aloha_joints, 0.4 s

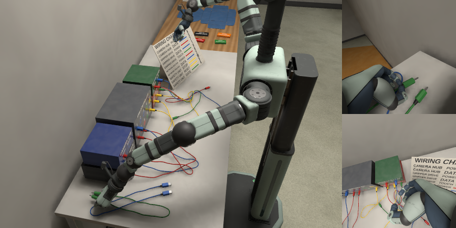R joints 161 25 -27 96 -35 -50 51, 479 -308 1156, -11 84 -53, 65 -34 -68, 15, tips 14 20 91, 14 59 91, 5 36 62, -8 34 56. L joints 88 41 35 49 21 3 33, 641 510 822, 53 -27 -81, -17 -96 20, 0, tips 15 -30 90, 16 -45 92, 5 -36 57, -8 -34 51. Torso joints 762. Base. Camera 183 1108 1867, 18 -74 -65, -97 -23 -1
[1.537, 0.716, 0.612, 0.850, 0.371, 0.058, 0.580, 0.00, 0.015, -0.030, 0.090, 0.016, -0.045, 0.092, 0.005, -0.036, 0.057, -0.008, -0.034, 0.051, 2.816, 0.433, -0.467, 1.683, -0.617, -0.875, 0.893, 0.18, 0.014, 0.020, 0.091, 0.014, 0.059, 0.091, 0.005, 0.036, 0.062, -0.008, 0.034, 0.056, 0.762, 0.000, 0.000, 0.000]

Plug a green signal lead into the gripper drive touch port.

[1.615, 0.742, 0.601, 0.914, 0.408, 0.066, 0.566, 0.00, 0.016, -0.035, 0.088, 0.017, -0.041, 0.090, 0.005, -0.037, 0.054, -0.008, -0.035, 0.048, 2.815, 0.433, -0.467, 1.682, -0.617, -0.875, 0.893, 0.18, 0.014, 0.020, 0.090, 0.014, 0.059, 0.091, 0.005, 0.036, 0.062, -0.008, 0.034, 0.056, 0.762, 0.000, 0.000, 0.000]
